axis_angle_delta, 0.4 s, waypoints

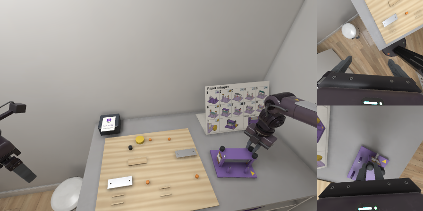R 391 -592 116, -1 0 -100, -97 -23 1, 21. L 453 270 351, 0 0 -100, -71 -70 0, 110. Base. Camera 135 -30 739, 73 -25 -64, -32 -95 0

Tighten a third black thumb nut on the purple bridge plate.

right position: 0.1 0.1 0.0; rotation: 0.07 -0.16 0.98 0.9; gripper: 3.6
left position: 0.0 0.1 0.0; rotation: 0.51 0.25 0.82 0.2
base: 0.0 0.0 0.0
